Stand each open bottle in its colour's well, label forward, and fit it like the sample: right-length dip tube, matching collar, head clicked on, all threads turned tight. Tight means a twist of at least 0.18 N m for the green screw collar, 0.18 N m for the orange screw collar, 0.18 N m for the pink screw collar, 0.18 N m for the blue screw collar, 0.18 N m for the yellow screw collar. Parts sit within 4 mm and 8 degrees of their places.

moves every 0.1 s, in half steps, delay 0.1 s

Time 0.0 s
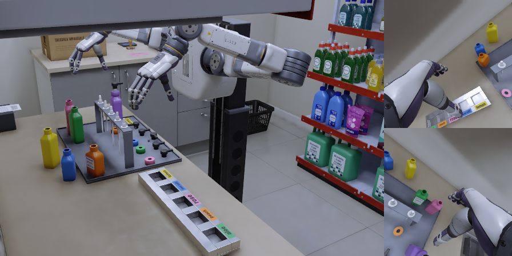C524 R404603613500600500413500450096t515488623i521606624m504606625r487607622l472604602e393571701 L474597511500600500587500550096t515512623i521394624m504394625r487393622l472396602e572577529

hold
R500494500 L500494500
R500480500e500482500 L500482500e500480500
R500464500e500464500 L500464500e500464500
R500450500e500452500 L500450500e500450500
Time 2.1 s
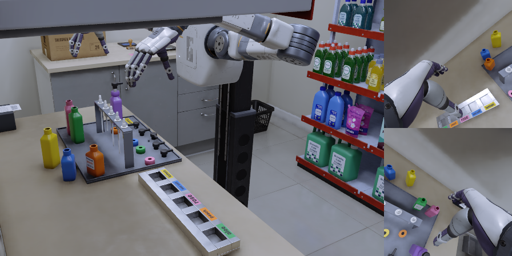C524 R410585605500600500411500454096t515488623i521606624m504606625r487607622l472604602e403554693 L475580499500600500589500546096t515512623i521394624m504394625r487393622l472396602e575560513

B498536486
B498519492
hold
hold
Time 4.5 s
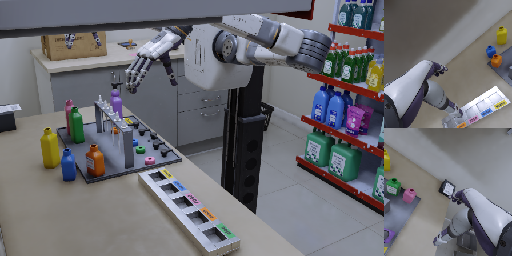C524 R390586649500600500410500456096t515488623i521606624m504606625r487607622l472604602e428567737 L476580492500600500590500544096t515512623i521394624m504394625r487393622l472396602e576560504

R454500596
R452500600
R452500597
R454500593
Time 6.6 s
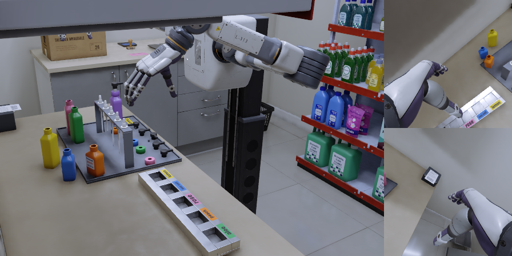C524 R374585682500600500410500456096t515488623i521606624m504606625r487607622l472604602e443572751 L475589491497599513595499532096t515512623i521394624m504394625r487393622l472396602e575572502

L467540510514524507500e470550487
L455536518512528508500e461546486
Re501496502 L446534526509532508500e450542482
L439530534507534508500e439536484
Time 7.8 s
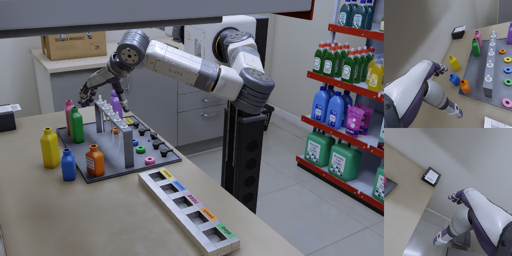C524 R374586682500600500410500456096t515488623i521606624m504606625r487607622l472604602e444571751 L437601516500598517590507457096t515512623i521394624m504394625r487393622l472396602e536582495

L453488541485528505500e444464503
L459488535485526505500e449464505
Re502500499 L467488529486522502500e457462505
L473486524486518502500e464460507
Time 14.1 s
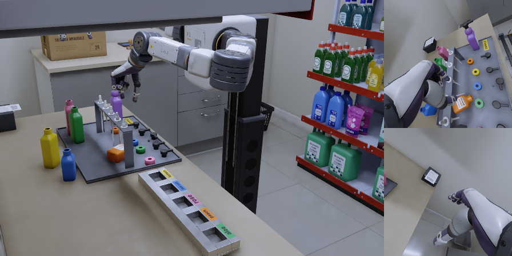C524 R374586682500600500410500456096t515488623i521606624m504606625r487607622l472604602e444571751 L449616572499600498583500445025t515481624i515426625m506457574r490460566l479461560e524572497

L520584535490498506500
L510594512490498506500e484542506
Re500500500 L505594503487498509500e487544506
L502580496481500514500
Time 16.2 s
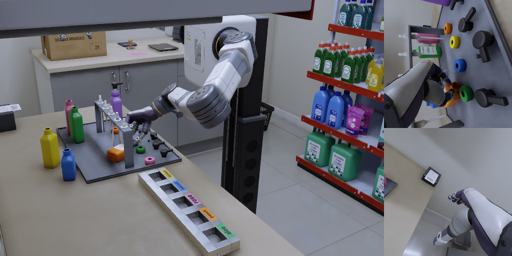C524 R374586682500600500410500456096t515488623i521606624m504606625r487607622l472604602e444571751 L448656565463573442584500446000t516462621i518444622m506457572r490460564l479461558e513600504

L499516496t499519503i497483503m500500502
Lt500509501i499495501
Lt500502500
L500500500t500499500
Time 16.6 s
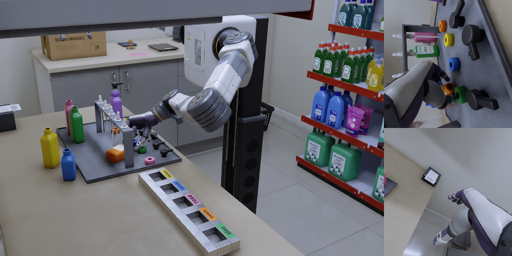C524 R374586682500600500410500456096t515488623i521606624m504606625r487607622l472604602e444571751 L447659564462571441584500446023t515480624i515427626m506457574r490460566l479461559e513601504

Lt500498500
Li500501499
Lt500495500i500508499
Lt500495500i500506500
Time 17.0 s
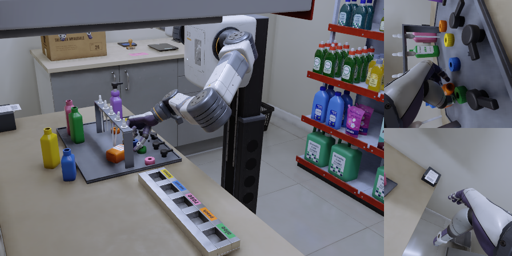C524 R374585682500600500410500456096t515488623i521606624m504606625r487607622l472604602e444571751 L447659564462571441584500446019t515477624i515430625m506457574r490460566l479461559e513601504

Lt500495500
Lt500496500i500505500
Lt500496500i500506500
Lt500495500i500506500
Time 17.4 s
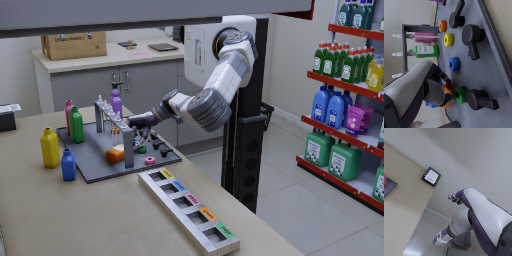C524 R374585682500600500410500456096t515488623i521606624m504606625r487607622l472604602e444571751 L447659564462571441584500446011t515472625i515436626m506457574r490460566l479461559e513601504

Lt501491497i501509497m500500499r500500499l500500499
Lt502482494i503518493m500500497r500500497l500500497
Lt503474490i505525489l501500497
Li504523490m500500497r500500497
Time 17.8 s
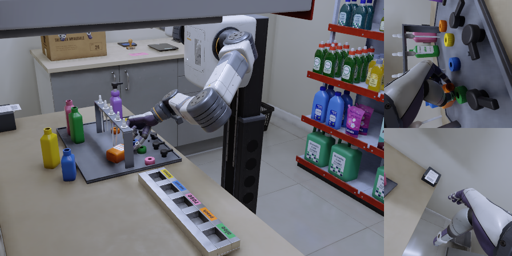C524 R374585682500600500410500456096t515488623i521606624m504606625r487607622l472604602e444571751 L447659564462571441584500446008t515470624i519438625m506457572r490460564l479461557e513601504

Lt502483495i500516494m500500497r500500497l501499498
Lt504491498i496509497m500500497r500500497l501500498
Li501509498m500500497r500500497l500500498
Li501509497m500500497r500500497l500500498
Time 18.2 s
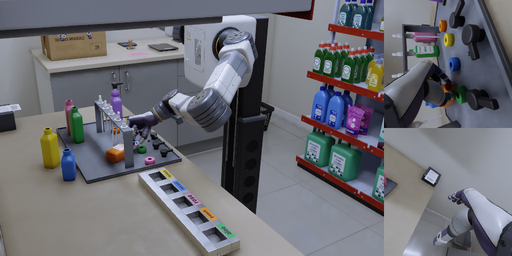C524 R374585682500600500410500456096t515488623i521606624m504606625r487607622l472604602e444571751 L447659564462571441584500446008t516470624i515438625m506456568r490460560l479460554e513601504

Lm500500497l500500498
Lt501490497m500500497r500499497l500499498
hold
Lm500499498l500499499
Lm500499498r499499499l500499499
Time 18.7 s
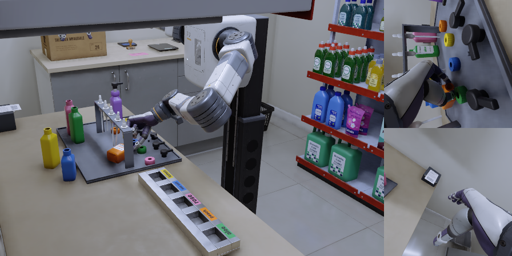C524 R374585682500600500410500456096t515488623i521606624m504606625r487607622l472604602e444571751 L447659564462571441584500446008t516470624i516438625m506455563r490459556l478459551e513601504

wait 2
L502490499502500499500r500498499
L502480499506500495500e501476492
L504474499510500494500
L507474499512500492500
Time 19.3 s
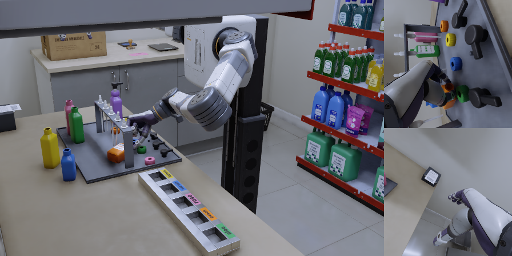C524 R374586682500600500410500456096t515488623i521606624m504606625r487607622l472604602e444571751 L448656564464574444584500446008t516470624i516438625m506455563r490457556l478458551e514598503

L510476499512500492500
L510478499510500494500
L507486502507500496500
hold
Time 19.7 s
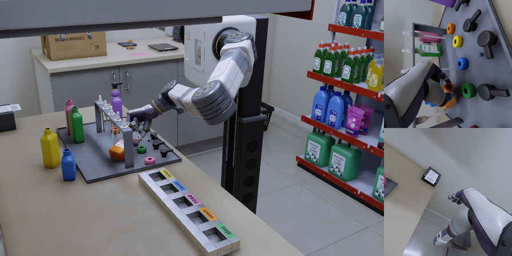C524 R374585682500600500410500456096t515488623i521606624m504606625r487607622l472604602e444571751 L450652564467579449584500446008t516470624i516438625m506455563r490457556l478458551e517594500

Lt499490497
hold
hold
hold
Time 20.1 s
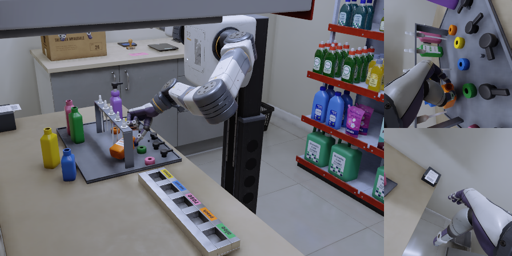C524 R374585682500600500410500456096t515488623i521606624m504606625r487607622l472604602e444571751 L450652564468580449584500446008t514470624i516438625m506455563r490457556l478458551e517594500

L500498500502500499500t502490498
L503490503506500495500
L507482508513500491500
L508478509519500489500
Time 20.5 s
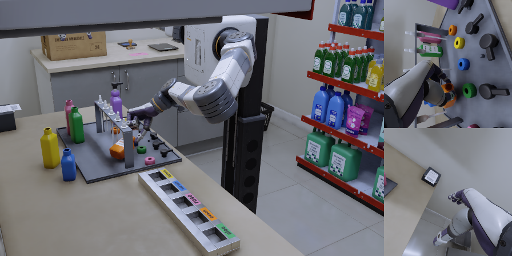C524 R374585682500600500410500456096t515488623i521606624m504606625r487607622l472604602e444571751 L450651565470582452584499446008t515470624i516438625m506455563r490457556l478458551e518592500

L508478509519500489500
L508478509519500489500
L509478511518500487500
L508478509518500487500
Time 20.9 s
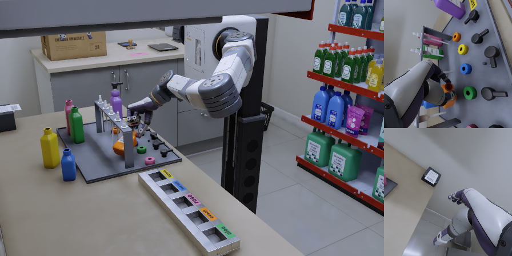C524 R374585682500600500410500456096t515488623i521606624m504606625r487607622l472604602e444571751 L453647567477590464584500446008t515470624i516438625m506455563r490457556l478458551e521587498

L508478509519500489500
L508476509522500486500
L509472511524500485500
L508468509525500483500e517468496
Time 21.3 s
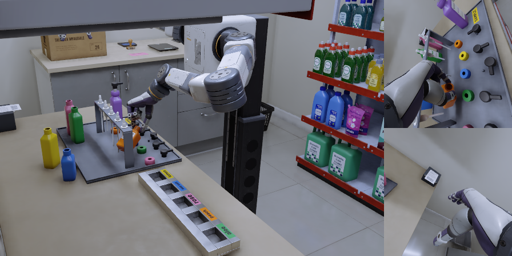C524 R374585682500600500410500456096t515488623i521606624m504606625r487607622l472604602e444571751 L455641570487597479584500446008t515470624i516438625m506455563r490457556l478458551e524583497

L508468509525500483500e517468496
L508468509525500483500
L511468506525498483500
L518466490527488485500
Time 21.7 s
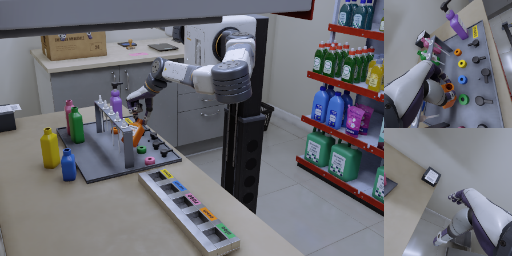C524 R374586682500600500410500456096t515488623i521606624m504606625r487607622l472604602e444571751 L457636573497600495584499446008t515470624i516438625m506455563r490457556l478458551e529577496

L523466469524476487500
L529468451521466490500
L532466443519462491500
L535468440520460493500
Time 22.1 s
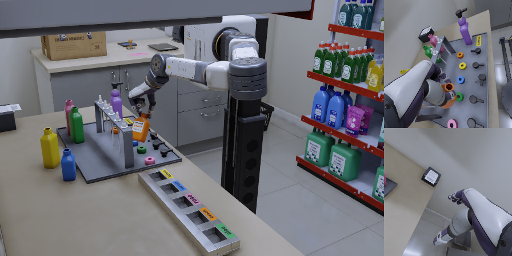C524 R374585682500600500410500456096t515488623i521606624m504606625r487607622l472604602e444571751 L462629566505599512593500462008t515470624i516438625m506455563r490457556l478458551e545575495

L534470439519460494500
L531476436517460496500
L530480431516458497500
L528488428511456498500
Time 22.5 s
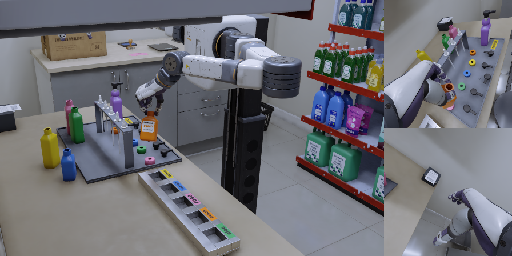C524 R374585682500600500410500456096t515488623i521606624m504606625r487607622l472604602e444571751 L469623554503597526599500490008t515470624i516438625m506455563r490457556l478458551e566575499

L525496425510454499500
L521500423508452501500
L520500422507452502500
L521500423507452502500
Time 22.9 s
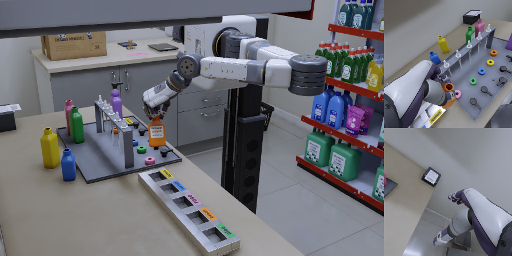C524 R374585682500600500410500456096t515488623i521606624m504606625r487607622l472604602e444571751 L474621537491594533596500527008t515470624i516438625m506455563r490457556l478458551e582575505

Re498500501 L522500422507452502500e553508531
L522500425505452503500
L522500425505452503500
L522502428507452505500
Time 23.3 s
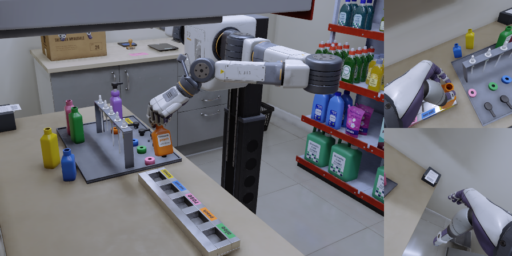C524 R374585682500600500410500456096t515488623i521606624m504606625r487607622l472604602e444571751 L477621523479592532584500555008t515470624i516438625m506455563r490457556l478458551e592576511

L522502428505454506500
L525502428505454506500
L528504431505452506500
L530506434504452507500e525510523
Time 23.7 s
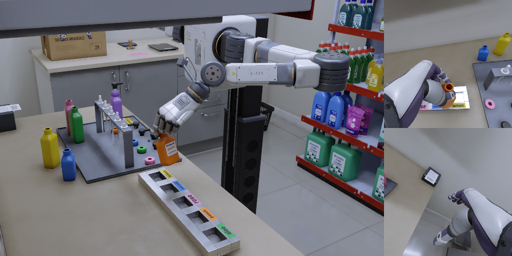C524 R374585682500600500410500456096t515488623i521606624m504606625r487607622l472604602e444571751 L482622506464589526557499582008t515470624i516438625m506455563r490457556l478458551e598576516

L533506434505452509500e525512523
L536506437504452510500e522512523
L538508440502452509500e520510520
L537510442501454510500t501488497i501511497
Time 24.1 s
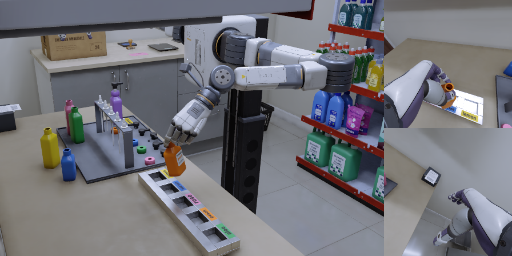C524 R374585682500600500410500456096t515488623i521606624m504606625r487607622l472604602e444571751 L488623494452586516530499595008t515470624i516438625m506455563r490457556l478458551e602578521

L537510442502452511500t501490497i501509497
L537510442502452511500
L537510442501452510500
L534508441498454510500
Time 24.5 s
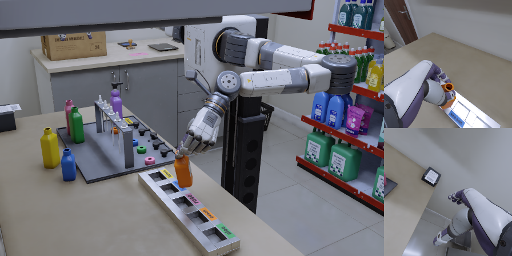C524 R374585682500600500410500456096t515488623i521606624m504606625r487607622l472604602e444571751 L496625481443582499497499600008t515470624i515438625m506455563r490457556l478458551e604580523

L534510441496452511500e492516494
L535518440496452511500
L535526443496456511500
L530532450495464510500
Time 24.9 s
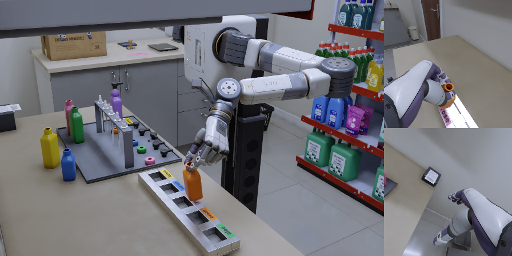C524 R374585682500600500410500456096t515488623i521606624m504606625r487607622l472604602e444572751 L504628467440576475461499592008t515470624i515438625m506455563r490457556l478458551e603582521

L524534461497472508500
L514522477497484505500
hold
hold
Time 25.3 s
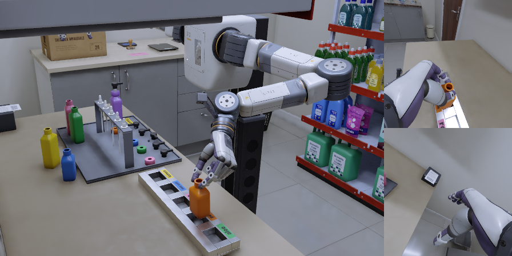C524 R374585682500600500410500456096t515488623i521606624m504606625r487607622l472604602e444572751 L507633461441573466450500586008t515470624i515438625m506455563r490457556l478458551e601583520

L500500503
hold
L497506500497500503500
L496510498495500507500
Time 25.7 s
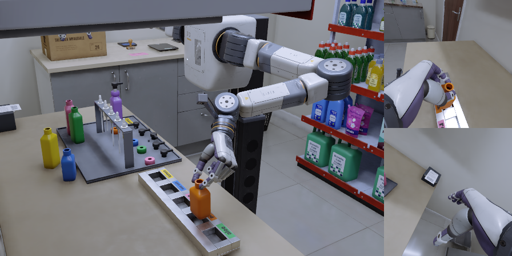C524 R374585682500600500410500456096t515488623i521606624m504606625r487607622l472604602e444572751 L507633461441573465449500586008t515470624i515438625m506455563r490457556l478458551e601583520

L496514498
L497516500
L498518501
L500522500
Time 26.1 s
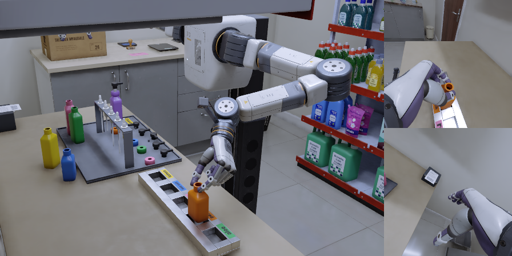C524 R374585682500600500410500456096t515488623i521606624m504606625r487607622l472604602e444572751 L506636461439571464450500586008t515470624i515438625m506455563r490457556l478458551e600583519

L500524500
L500524500
L501516502
hold
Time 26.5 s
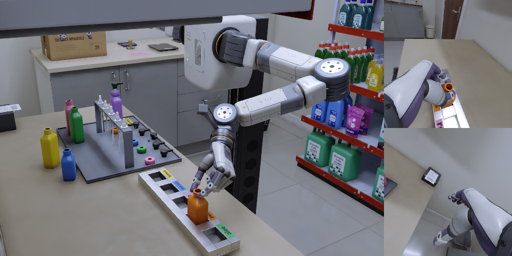C524 R374585682500600500410500456096t515488623i521606624m504606625r487607622l472604602e444572751 L506641461439571464450500586008t515470624i515438625m506455563r490457556l478458551e599582518

hold
L500500500t500495499i501505499
L499498498t500501500i500501500
L499496498t500502500i500498500
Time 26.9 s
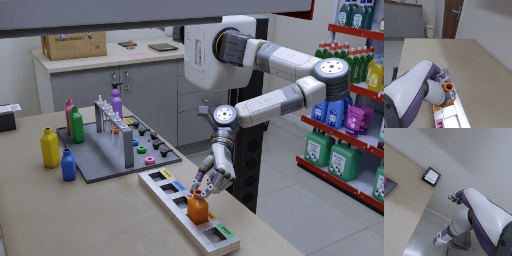C524 R374586682500600500410500456096t515488623i521606624m504606625r487607622l472604602e444572751 L506640461439571464450500586010t515471624i515437625m506455563r490457556l478458551e599582518

L500492500t500504500i500496500
L500480500t500508500i500491500m500500502r500501502l500501501e508510509
L500470500m500501507r500503503l501503503e509510511
L500466500498500501500m500502507r500502506l501502505e508504509
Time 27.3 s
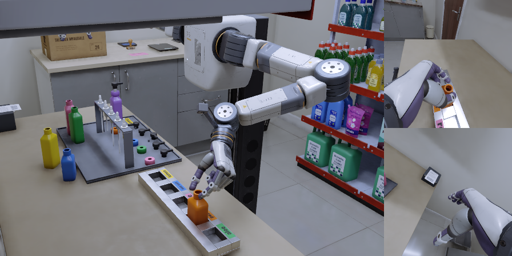C524 R374585682500600500410500456096t515488623i521606624m504606625r487607622l472604602e444571751 L506636461439571464449500586021t515479624i515428625m506456567r490459558l479461553e600584519

L500470500m500501507r500501504l500501503
L500482500i500499500m500500505l500500502
Lr500500502l500499503
hold
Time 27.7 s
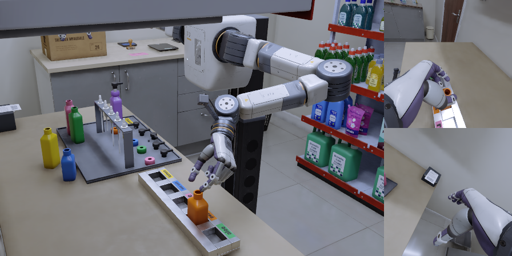C524 R374586682500600500410500456096t515488623i521606624m504606625r487607622l472604602e444571751 L506633461439570464449500586023t515480624i515427625m506457573r490460562l478461556e601583520

Lr500500502l501500502
Lr500500502
Lt500504501i500495501m499500505l500500501
Lt500513502i502484502m499496522
Lt500524501i503476501m498474543r500500501
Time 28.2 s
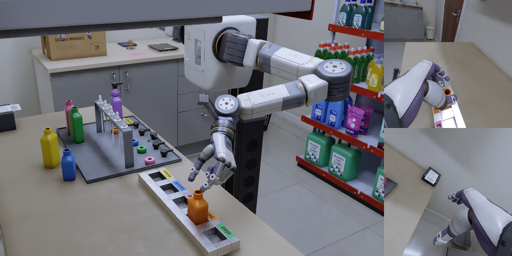C524 R374585682500600500410500456096t515488623i521606624m504606625r487607622l472604602e444571751 L506633461439570464449500586031t515485625i516420627m506457582r490460565l478460559e601583520

Lt500526498i507478498m500451542r500500501
Lt500519497i507484497m501451527r500500501l501501500
Lm502465507
Lm501481500
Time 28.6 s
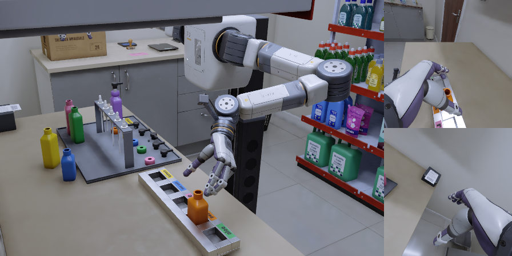C524 R374585682500600500410500456096t515488623i521606624m504606625r487607622l472604602e444571751 L506633461439570464449500586096t515511623i523396625m506404626r490460566l479461559e601583520

hold
L497498503502500499500t500495501i500506501m500506500
L475492514503502495500t500491501i500512501m500513500
L450486528506506489500t500491501i500512500
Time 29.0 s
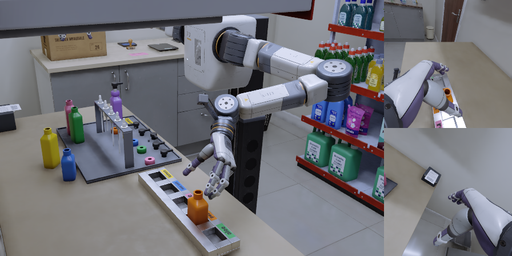C524 R374585682500600500410500456096t515488623i521606624m504606625r487607622l472604602e444571751 L505632462440571465450500586090t515507624i524402626m506403625r490460566l479461559e600583519

L423490543510510484500t500494500i500504500
L407496552510510481500t500494500i500502500
L400500555510510481500t500493501i500504500m500504500
L400502558510510481500t500498500i500501500m500501500
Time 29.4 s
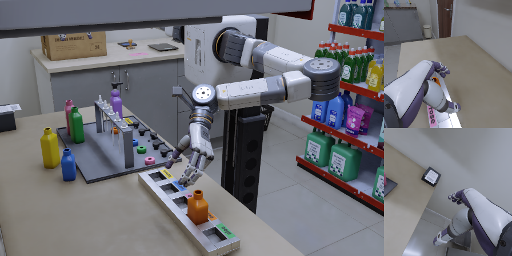C524 R374585682500600500410500456096t515488623i521606624m504606625r487607622l472604602e444571751 L488631472447580474456500590075t515498624i524409625m506409625r490460566l479461559e583578506

L401502557509512479500m500499500
L403502556509512479500i500499500
L403502556509510479500e370466467
L401502557509510479500e364464478
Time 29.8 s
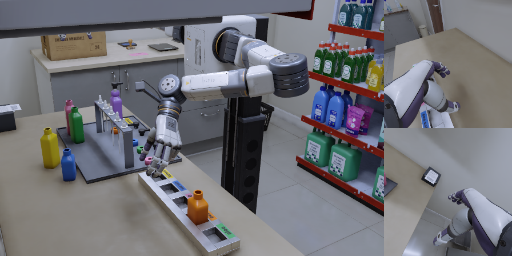C524 R374585682500600500410500456096t515488623i521606624m504606625r487607622l472604602e444571751 L465632485459590484464500593075t515498624i524408625m506408625r490460566l479461559e557572496

L403500556507510481500e367468491
L400500558507512481500e367474502
L400500558507512481500e366480513
L401502557507510481500e369482523
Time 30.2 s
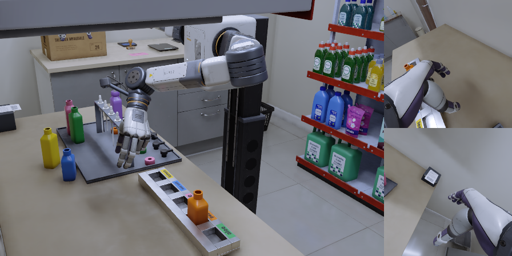C524 R374585682500600500410500456096t515488623i521606624m504606625r487607622l472604602e444571751 L445633498471595491471500596075t515498624i524408625m506408625r490460566l479461559e529567496

L400502558506510479500
L400502558506512479500
L402502558506512479500
L401502557504510480500
